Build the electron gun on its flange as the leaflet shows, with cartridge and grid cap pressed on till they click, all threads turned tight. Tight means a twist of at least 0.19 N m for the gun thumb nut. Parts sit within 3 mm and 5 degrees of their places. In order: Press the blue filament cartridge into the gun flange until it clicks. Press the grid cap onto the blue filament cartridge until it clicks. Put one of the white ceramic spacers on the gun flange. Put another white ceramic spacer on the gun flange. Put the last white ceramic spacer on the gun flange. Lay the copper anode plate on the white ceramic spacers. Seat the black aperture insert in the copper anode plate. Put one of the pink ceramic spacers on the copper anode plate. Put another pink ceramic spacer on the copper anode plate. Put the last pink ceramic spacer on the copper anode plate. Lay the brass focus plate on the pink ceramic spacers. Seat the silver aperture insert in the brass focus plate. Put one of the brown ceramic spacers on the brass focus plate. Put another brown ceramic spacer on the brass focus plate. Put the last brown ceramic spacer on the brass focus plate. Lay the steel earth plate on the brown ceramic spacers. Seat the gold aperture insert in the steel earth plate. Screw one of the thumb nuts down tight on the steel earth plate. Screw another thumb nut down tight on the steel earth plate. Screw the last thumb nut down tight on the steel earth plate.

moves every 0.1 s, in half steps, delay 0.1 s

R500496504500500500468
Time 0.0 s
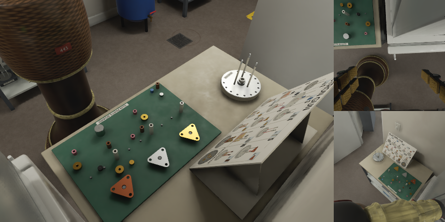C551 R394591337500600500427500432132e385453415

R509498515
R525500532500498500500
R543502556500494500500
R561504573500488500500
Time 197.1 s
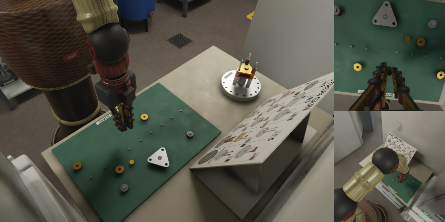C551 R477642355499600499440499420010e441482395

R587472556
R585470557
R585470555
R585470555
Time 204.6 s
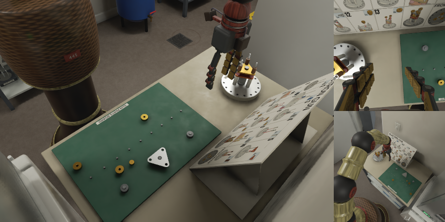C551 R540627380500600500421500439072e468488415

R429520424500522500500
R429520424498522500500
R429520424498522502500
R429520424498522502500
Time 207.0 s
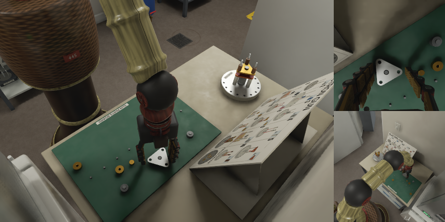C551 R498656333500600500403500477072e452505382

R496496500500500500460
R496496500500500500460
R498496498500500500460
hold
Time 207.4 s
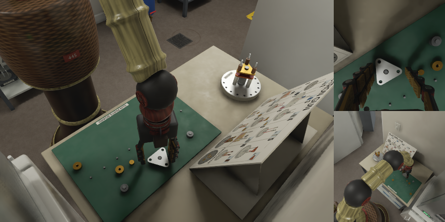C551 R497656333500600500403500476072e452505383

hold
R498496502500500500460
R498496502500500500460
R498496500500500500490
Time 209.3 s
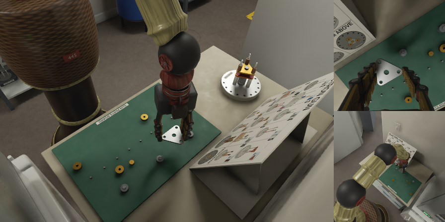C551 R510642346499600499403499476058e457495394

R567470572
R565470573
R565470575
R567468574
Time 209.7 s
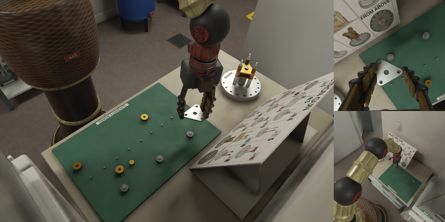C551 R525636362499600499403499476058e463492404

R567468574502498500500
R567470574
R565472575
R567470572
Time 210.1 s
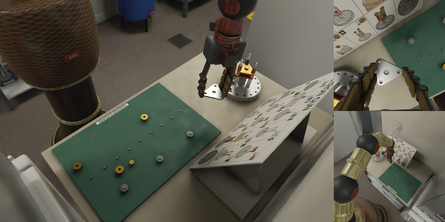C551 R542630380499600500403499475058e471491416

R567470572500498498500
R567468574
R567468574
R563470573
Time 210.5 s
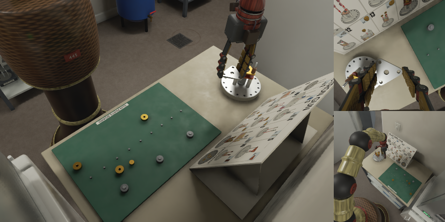C551 R558624397499600499403499474058e477493426

R558472565
R549480556
R536496541
R523514528
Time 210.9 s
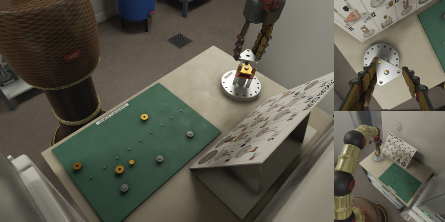C551 R570620410499600499403499474058e482497432

R509522513
R500520504
R496512502
hold
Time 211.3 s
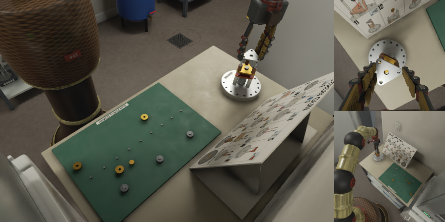C551 R573625413499600500403499474058e484500433

hold
R496494500
hold
R496498498
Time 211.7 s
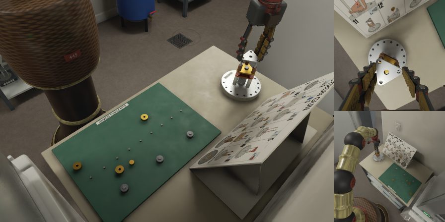C551 R573625413500600500403500474058e484500433

R498500498
R498502500
R496504500
R496506500
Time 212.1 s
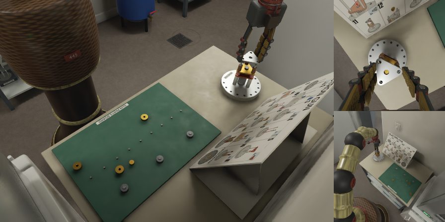C551 R573626413500600500403500474058e485501433

R496506500
hold
hold
hold
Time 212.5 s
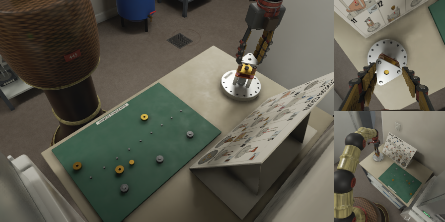C551 R573628413500600500403500474058e485502433

R496504498
R496514498
R496516500
R498510500
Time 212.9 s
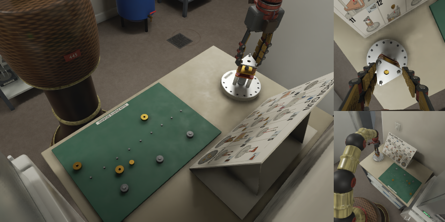C551 R573631413500600500403500474058e486504432

hold
hold
R496498500500500500510
R496498500500500500508
hold
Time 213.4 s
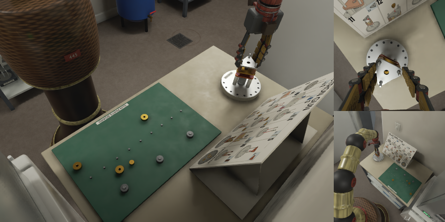C551 R573631413500600500403500474058e486504432

hold
hold
hold
hold
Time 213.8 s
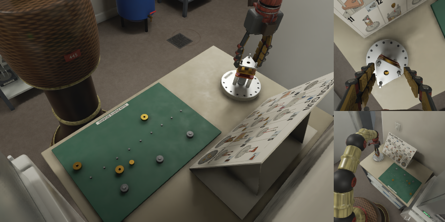C551 R573632413500600500403500474066e486505432

hold
hold
R498474500
R496454498500500500461
R487440491500498498500
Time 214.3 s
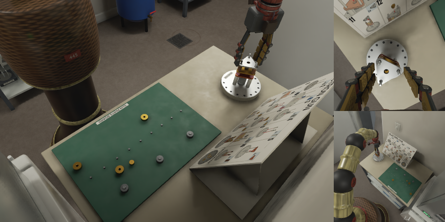C551 R573627413500600500403500474066e485501433

R470444481500496500500
R450462458500490500500
R428490440500484502500
R418512431502476502500
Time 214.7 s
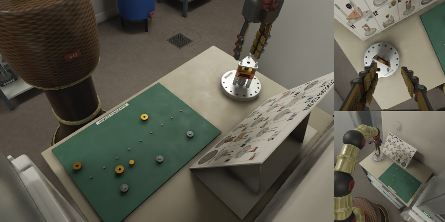C551 R563620405500600500406500467046e478492429

R419516429502470500500
R417518429500468500500
R418516431498468502500
R418516433498468502500
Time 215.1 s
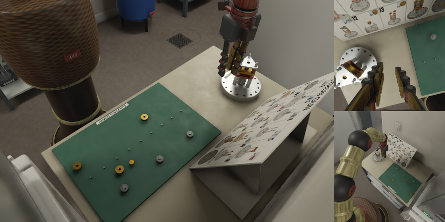C551 R548624391501600501414501448027e472488422

R418518431500466500500
R417518429500466500500
R415518429500468500500
R418516431498468500500
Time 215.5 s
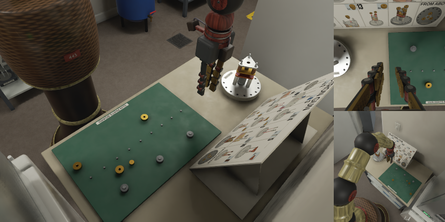C551 R528630373501600501432501427027e463486411

R418518431498468502500
R418518431498468502500
R418518431500468500500
R420518431500468500500
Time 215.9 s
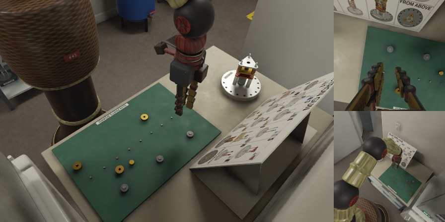C551 R513634360500600500449500414027e457486404

R418518431498466500500
R418518431498466500500
R418516431498468500500
R420518431498472500500
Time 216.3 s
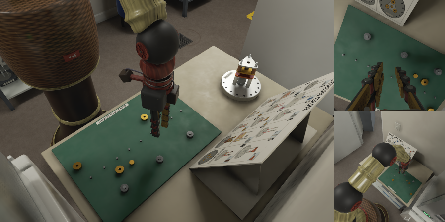C551 R496638344500600501472501404027e449488394

R422520433498476500500
R435530448500484502500
R455538464500492502500
R476536482
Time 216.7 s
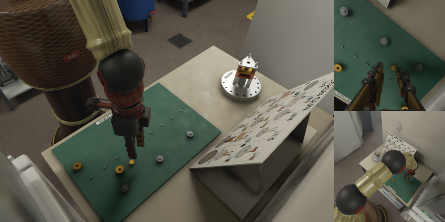C551 R481645331500600501488501401027e442492384

R491526495
R498512502
hold
hold
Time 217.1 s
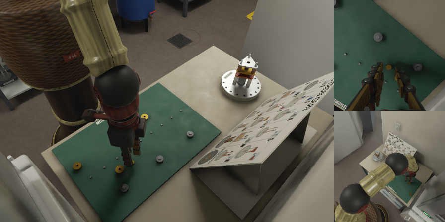C551 R479650330500600501488501401027e442496380

hold
hold
hold
R500498500
R502498502
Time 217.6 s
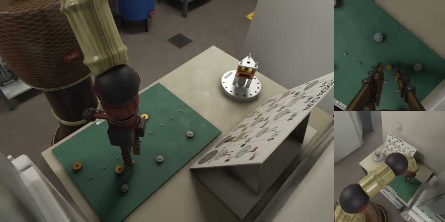C551 R479650329500600500488500401027e442496380

hold
hold
hold
R496514500
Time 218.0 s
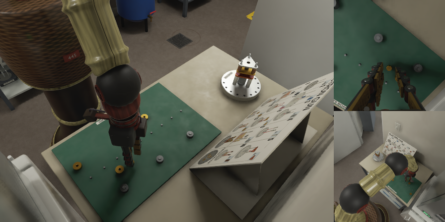C551 R480650330500600500488500401027e442497381

R496530500
R496532502
R498522500
R498508500498498498500
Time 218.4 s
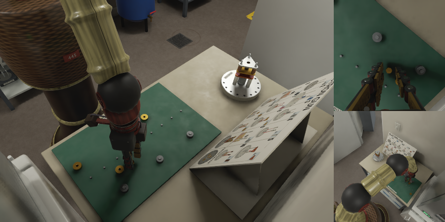C551 R479656329500600501488501401027e443501379

R496500502
hold
R498496502500500500473
hold
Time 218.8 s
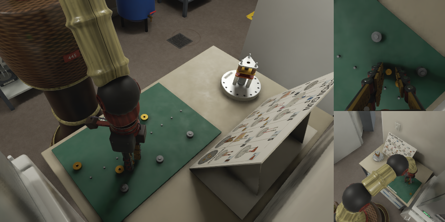C551 R479657330500600500489500401027e443501379

hold
hold
hold
hold
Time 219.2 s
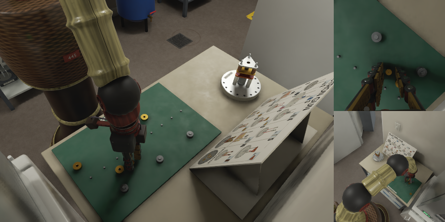C551 R479657329500600500489500401023e443501379

hold
hold
hold
hold
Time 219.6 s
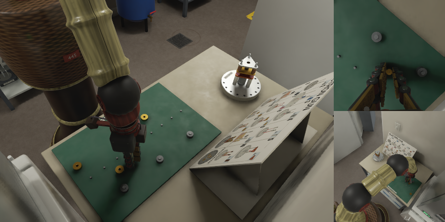C551 R479657329500600500489500401013e443501379

hold
hold
R500472504
R507448507
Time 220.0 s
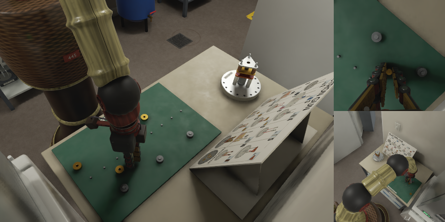C551 R479657330500600500489500401012e443500379

R526436524500502500500
R546440546
R566452560
R576466569500502500500
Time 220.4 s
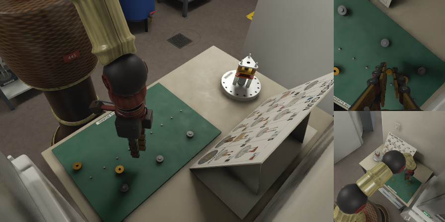C551 R485645335500600499488500401012e444493385

R579474571502504500500
R578472569502504500500
R576472569502504500500
R574472570500504498500
